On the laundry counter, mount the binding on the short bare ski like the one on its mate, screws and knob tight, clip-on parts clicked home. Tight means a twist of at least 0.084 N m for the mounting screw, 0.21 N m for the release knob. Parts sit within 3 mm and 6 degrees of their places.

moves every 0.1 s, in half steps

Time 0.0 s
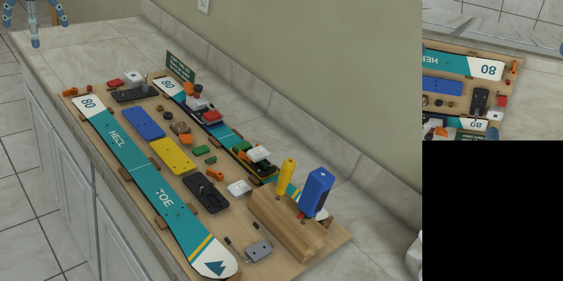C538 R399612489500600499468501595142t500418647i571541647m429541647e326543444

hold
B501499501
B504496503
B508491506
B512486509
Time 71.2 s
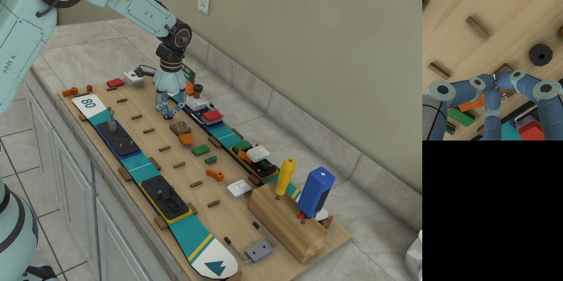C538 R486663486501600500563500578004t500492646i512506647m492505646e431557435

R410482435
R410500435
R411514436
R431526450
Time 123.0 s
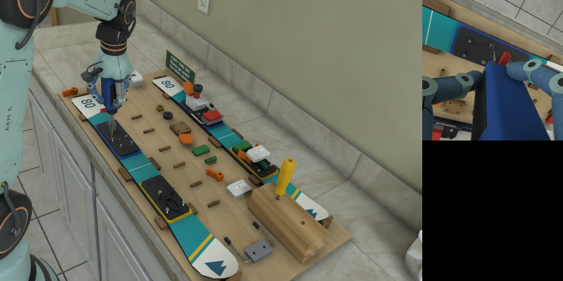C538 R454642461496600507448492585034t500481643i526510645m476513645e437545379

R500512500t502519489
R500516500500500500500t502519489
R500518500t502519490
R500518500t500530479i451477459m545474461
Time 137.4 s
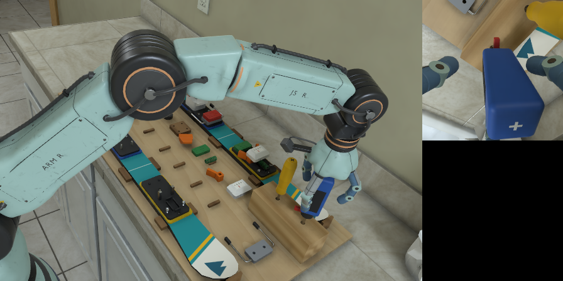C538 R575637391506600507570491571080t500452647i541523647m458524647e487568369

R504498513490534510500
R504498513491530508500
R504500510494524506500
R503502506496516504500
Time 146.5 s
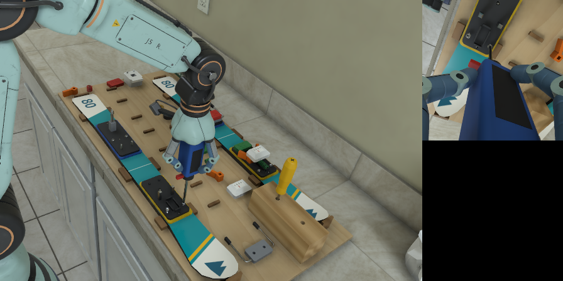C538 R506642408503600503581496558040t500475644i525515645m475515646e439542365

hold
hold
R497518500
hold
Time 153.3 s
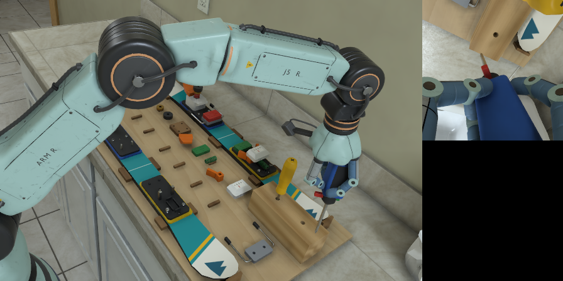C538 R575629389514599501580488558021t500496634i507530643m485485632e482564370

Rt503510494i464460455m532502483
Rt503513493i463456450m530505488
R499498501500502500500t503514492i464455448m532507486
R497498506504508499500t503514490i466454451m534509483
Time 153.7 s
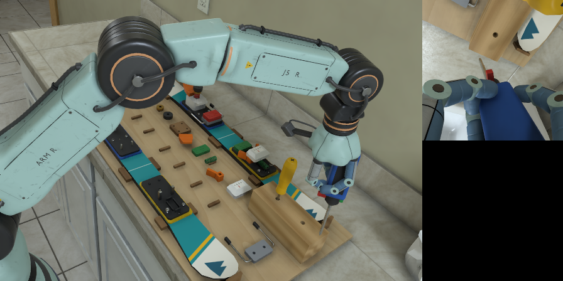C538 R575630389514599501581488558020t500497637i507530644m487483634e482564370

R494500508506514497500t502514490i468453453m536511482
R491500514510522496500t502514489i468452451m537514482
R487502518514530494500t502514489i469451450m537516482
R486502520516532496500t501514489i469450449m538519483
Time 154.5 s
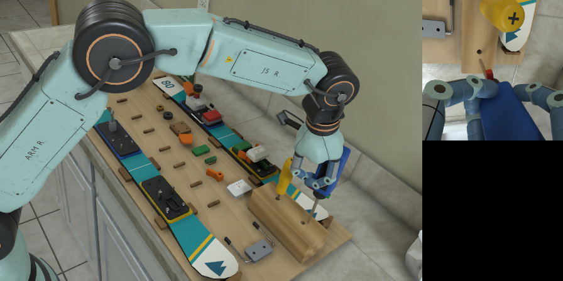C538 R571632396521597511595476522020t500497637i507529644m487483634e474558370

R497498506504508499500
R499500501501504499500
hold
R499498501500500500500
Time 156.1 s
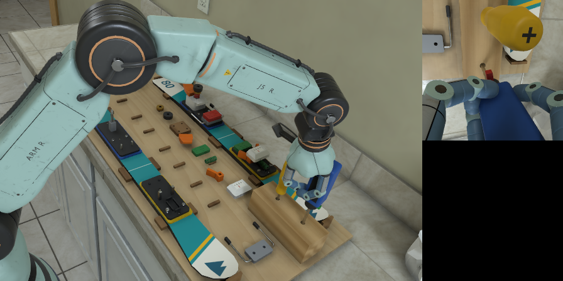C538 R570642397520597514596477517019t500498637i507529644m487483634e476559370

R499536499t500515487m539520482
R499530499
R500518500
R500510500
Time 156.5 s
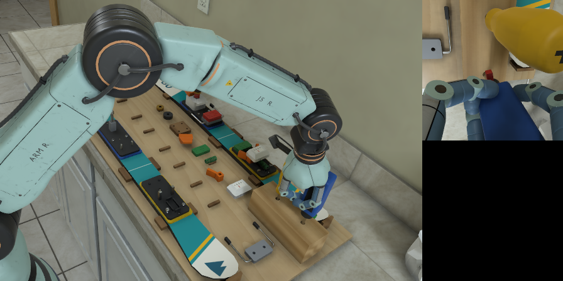C538 R570649397520597515596477517019t500498637i507529644m487483634e478560370

hold
hold
R499500499t499513489i469452453m534512484
R496500496t500504497i480476484m513501495
R492500491t500499500i501501500m499500500
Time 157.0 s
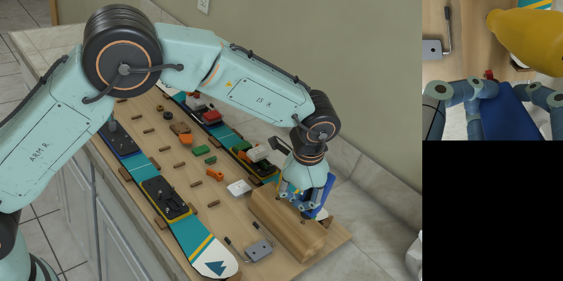C538 R570649397521597515596477517020t500498637i508530644m487484634e477560370

R489500486
R487500484t500497500i501500500m498501500
R489498486t500499500i498498499m500500499
R493494487t500486504i504498500m493509505
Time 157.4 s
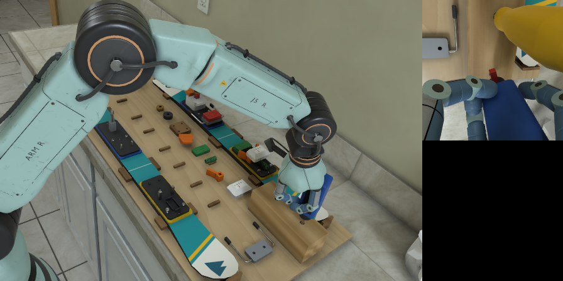C538 R568649395521597514596477517025t500496637i513534645m485485635e475558369

R497488489t500472507i521493500m482522509
R500478492t500461508i533499499m472533511
R503470494499500501500t500466505i540499497m469532507
R510468499496502507500i526500498m483521503
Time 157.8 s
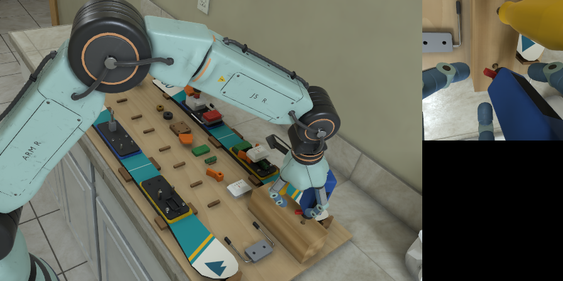C538 R568645393520597514596477517073t500459646i543530646m461514646e474557368

R517470503493504513500t500490501i505497501m494511501
R524478504490504516500i492496502
R528486503489504517500m501502500
R527494502487504518500
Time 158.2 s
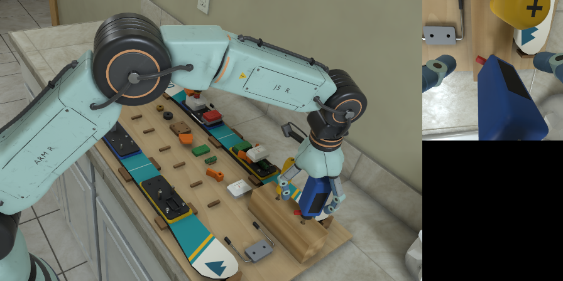C538 R572639393510599507598489515088t500449647i547526646m455525647e482564370

R524500502489504517500i497499500
R517504503493502513500
R510504501496502507500
hold
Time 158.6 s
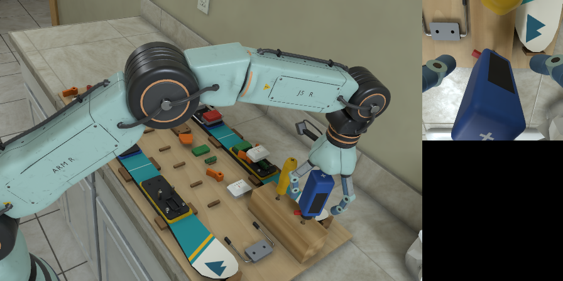C538 R576640393500600500599500513086t500449647i544525646m456525647e491574373

hold
R499508499
R499516499501500499500
R500522500
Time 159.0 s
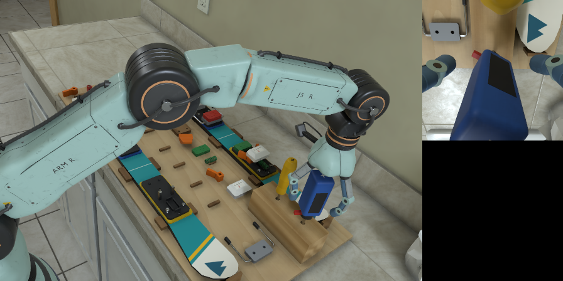C538 R575641393500600500599499513086t500449647i544525646m456525647e491573373

R500524500501500499500
R500522500
R500518500
R500512500
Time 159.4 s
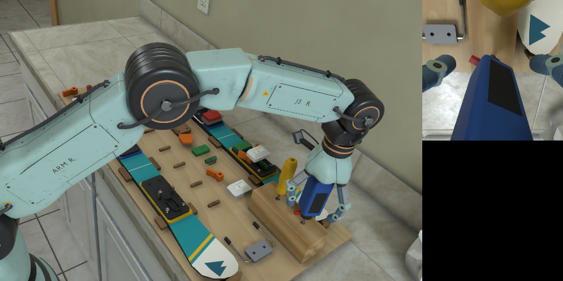C538 R576646393501600501599499513086t500449647i544525646m456525647e491573373

R500506500
R500502500
hold
Rt500512500i490494500m511495500
hold
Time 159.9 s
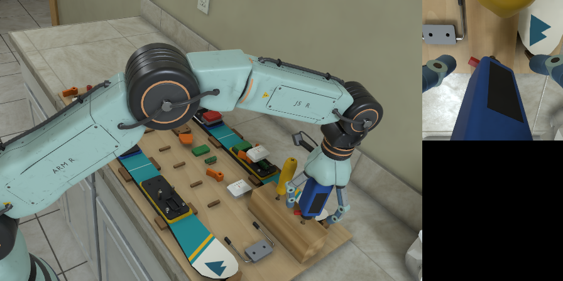C538 R576647393501600501599499513082t500451647i543525647m457524647e491574373

Rt500512500i490494500m511494500
Rt500513500i490494500m510494500
Rt500513500i490494500m510494500
Rt500513500i490494500m510494500
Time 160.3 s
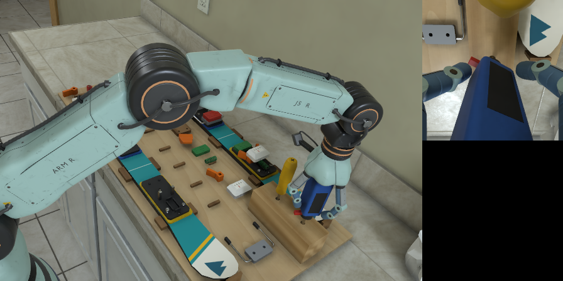C538 R576647393501600501599499513050t500469647i530517647m471517647e491574373

Rt500506500i489494500m510494500
Rt500509496i489494496m511494496
Rt500526487i469482481m531482481
Rt500539474i455474461m545474461
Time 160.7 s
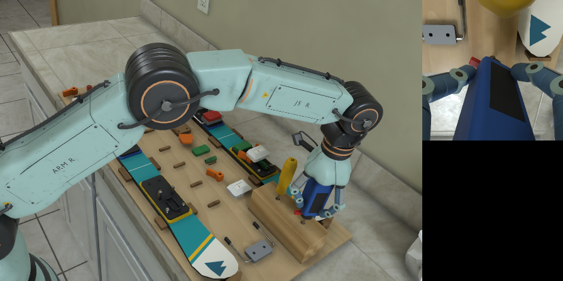C538 R576647393501600501599499513042t500473647i526515647m474515647e491574373

R500498500t500541471i452473456m547473455
R500490500t500540472i453474457m547474456
R500476500t500539474m547473457
R500462500t500538475
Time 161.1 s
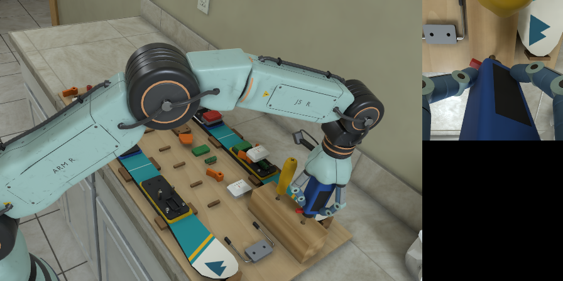C538 R576645393501600501599499513039t500476645i526514646m475515646e491573373

R500448500
R500436500
R501434499
R501438499
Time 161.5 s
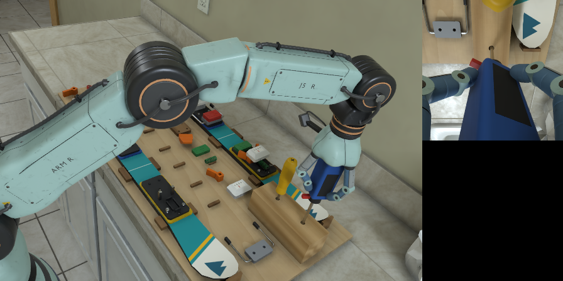C538 R576632393501600501599499513039t500476645i526514646m475515646e491573372

R499456499
R497480500
hold
hold
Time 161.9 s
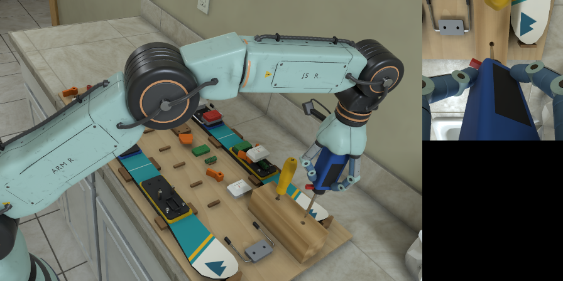C538 R576627393501600501599499513039t500476645i526514646m475515646e491573372

hold
R483482503500498500500
R460466506500494500500i452474457m547473457
R426466508501490499500
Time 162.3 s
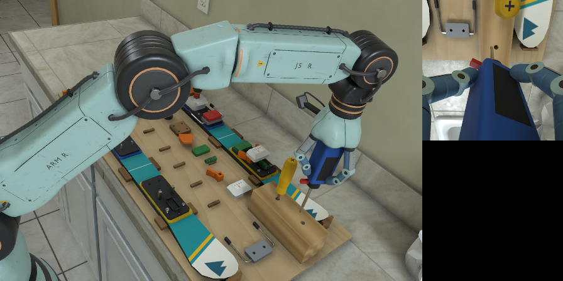C538 R570623394501600501599499516039t500476645i526515646m475515646e487569372

R398480511501486499500
R384488511500482500500
R383494512500480500500
R384498514500478500500
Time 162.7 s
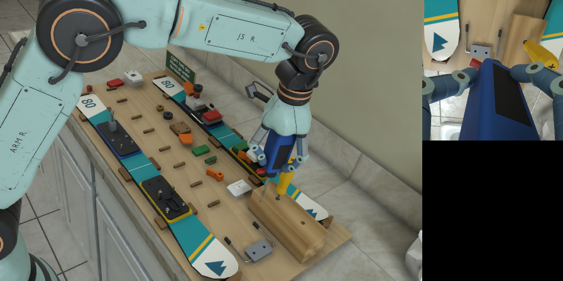C538 R545622396502600502596497529039t500476645i526515646m475515646e464552370

R384498514499476501500
R384498511499476501500t500537476i452474456m547474456
R385502512500478500500
R385512512500478500500
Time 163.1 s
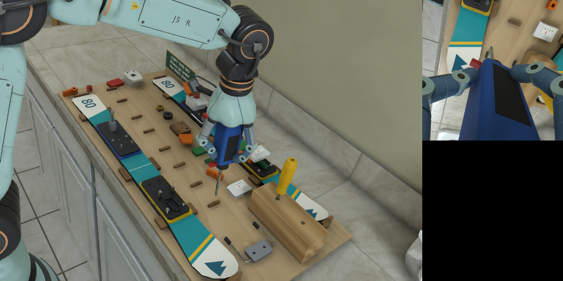C538 R520623399503600502589496546039t500476645i526515646m475515646e443543365

R388522512500480503500
R398540511500482503500
R412554511501486501500
R445554507501490501500
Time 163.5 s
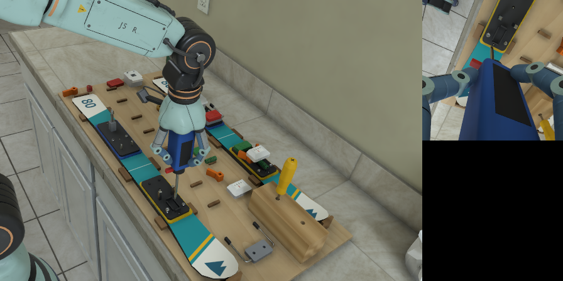C538 R499633401503600502582496557039t500476645i526515646m475515646e428540358

R475546503
R493526501499498501500
hold
hold
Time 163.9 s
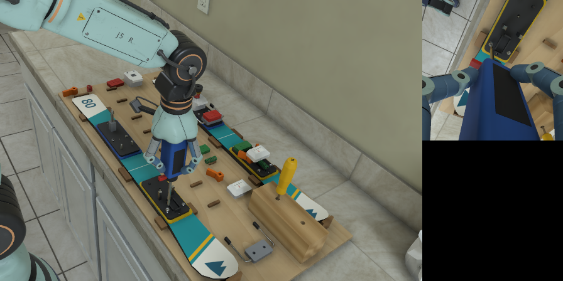C538 R497638401502600502581497558039t500476645i526515646m475515646e429540358

hold
R500506497
R499512496
R499512499
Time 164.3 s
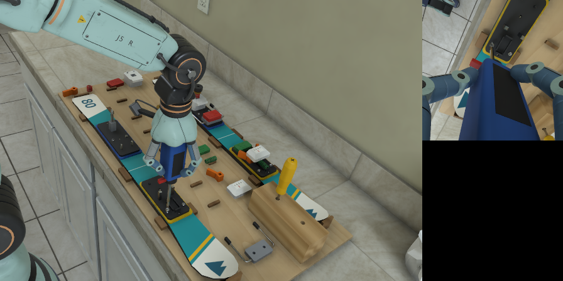C538 R497639401502600502581497558039t500476645i526515646m475515646e429540358

R500510500
R500510500t500536477i452475456m548475456
R500512500
R499512499
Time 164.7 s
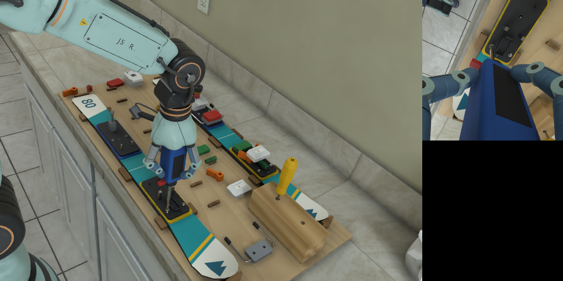C538 R497641401502600502581497558039t500476645i526515646m475515646e430540359

R499516499
R500518500
R500520500t500537475i453473459m546472458
hold
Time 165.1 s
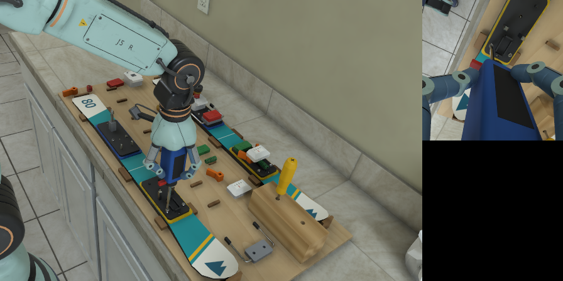C538 R497641401503600502581496558039t500477644i526515645m476516646e430540359

hold
R497520500
hold
hold
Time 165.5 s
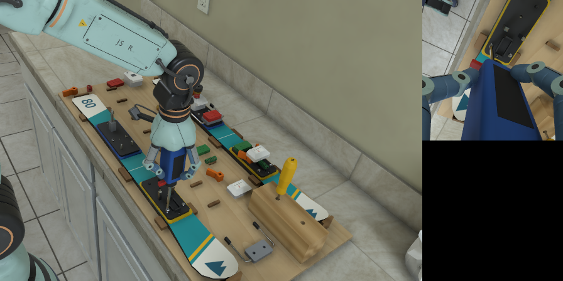C538 R497642401503600502581496558039t500477644i526515646m476516646e430540359

hold
R500518500
R500518500
R499518499
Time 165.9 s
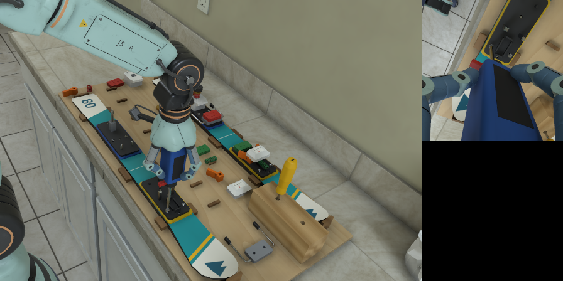C538 R497642401503600502581496558039t500477644i526515646m476516646e430541359

R499518499
hold
R500518500
hold
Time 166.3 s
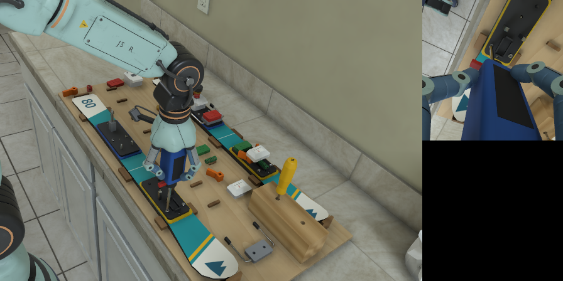C538 R497643401503600502581496558039t500477644i526515646m476516646e430541359

hold
hold
R499518499
hold
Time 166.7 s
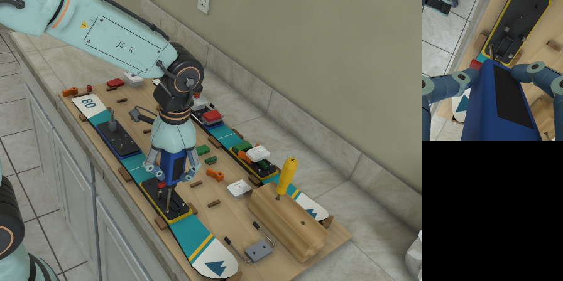C538 R497643401503600502581496558039t500477644i526515646m476516646e430541359

hold
hold
R499516501
hold
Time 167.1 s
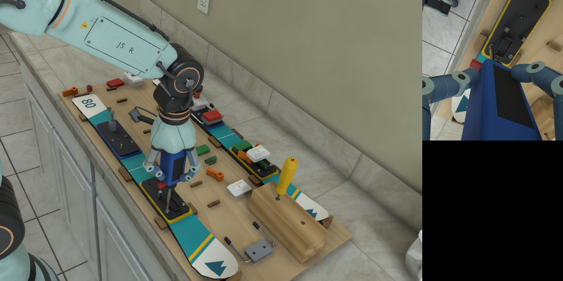C538 R497643401503600502581496558039t500477644i526515646m476516646e430541359

R500516500
hold
R499514501i448480459m540468461
Ri448481459m539467460
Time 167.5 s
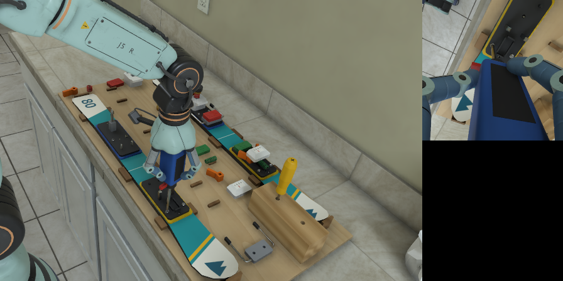C538 R497644401503600501580497559038t500478643i531507645m482521644e431541359

R499514501503504503500
hold
hold
R499508504503488503500
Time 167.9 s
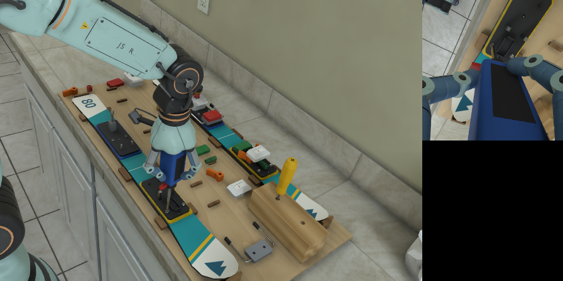C538 R497644401503600502580496560038t500478643i531507645m482520644e430541359

R499504504503472503500
R499502501501468501500
R500500500501468501500
R500500500501480501500
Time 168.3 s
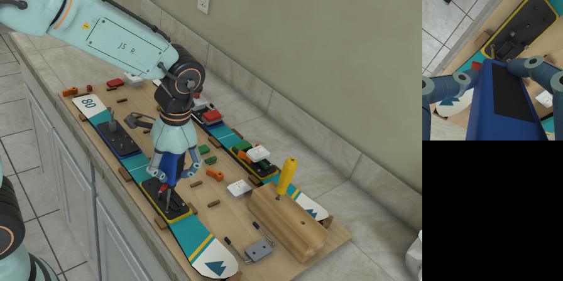C538 R497643401502600502564497577038t500478643i530509645m481519645e431541359

hold
Ri450479459m541470460
hold
R499500501
R499500501501506501500
